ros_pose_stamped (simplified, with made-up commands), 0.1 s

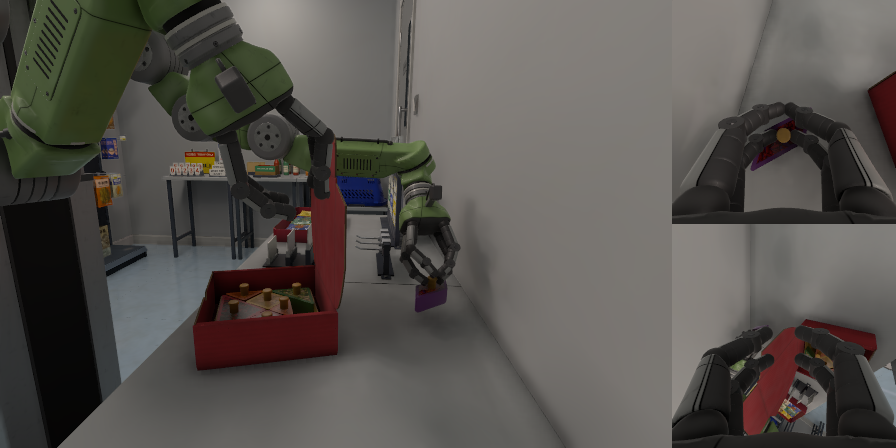R 541 -210 1029, 37 38 -85, -80 -33 -50, 24, tips 18 -20 146, 18 20 147, -18 20 147, -18 -20 146. L 708 53 852, 18 -64 -75, -96 -27 -1, 0, tips 18 7 146, 18 -6 146, -18 -14 146, -18 14 146. Base. Camera 654 -579 1083, -19 96 -23, 98 20 1
right_pose: {position: {x: 0.5405, y: -0.2103, z: 1.0289}, orientation: {x: -0.813, y: 0.512, z: -0.060, w: 0.269}}
right_gripper: {position: 0.0238}
right_thumb: {thumb_x: 0.0184, thumb_y: -0.0198, thumb_z: 0.1463}
right_index: {index_x: 0.0184, index_y: 0.0200, index_z: 0.1467}
right_middle: {middle_x: -0.0184, middle_y: 0.0205, middle_z: 0.1465}
right_ring: {ring_x: -0.0184, ring_y: -0.0203, ring_z: 0.1465}
left_pose: {position: {x: 0.7076, y: 0.0531, z: 0.8520}, orientation: {x: 0.742, y: -0.567, z: 0.286, w: 0.213}}
left_gripper: {position: 0.0000}
left_thumb: {thumb_x: 0.0184, thumb_y: 0.0070, thumb_z: 0.1460}
left_index: {index_x: 0.0184, index_y: -0.0062, index_z: 0.1458}
left_middle: {middle_x: -0.0184, middle_y: -0.0144, middle_z: 0.1464}
left_ring: {ring_x: -0.0184, ring_y: 0.0143, ring_z: 0.1464}
base: {forward: 0.0000, left: 0.0000, turn_left: 0.000}

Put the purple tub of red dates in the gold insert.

right_pose: {position: {x: 0.5406, y: -0.2100, z: 1.0290}, orientation: {x: -0.813, y: 0.512, z: -0.060, w: 0.269}}
right_index: {index_x: 0.0184, index_y: 0.0199, index_z: 0.1459}
right_middle: {middle_x: -0.0184, middle_y: 0.0206, middle_z: 0.1471}
right_ring: {ring_x: -0.0184, ring_y: -0.0204, ring_z: 0.1464}
left_pose: {position: {x: 0.7158, y: 0.0741, z: 0.8643}, orientation: {x: 0.776, y: -0.519, z: 0.300, w: 0.197}}
left_gripper: {position: 0.0005}
left_thumb: {thumb_x: 0.0184, thumb_y: 0.0047, thumb_z: 0.1451}
left_index: {index_x: 0.0184, index_y: -0.0029, index_z: 0.1443}
left_middle: {middle_x: -0.0184, middle_y: -0.0085, middle_z: 0.1443}
left_ring: {ring_x: -0.0184, ring_y: 0.0087, ring_z: 0.1446}
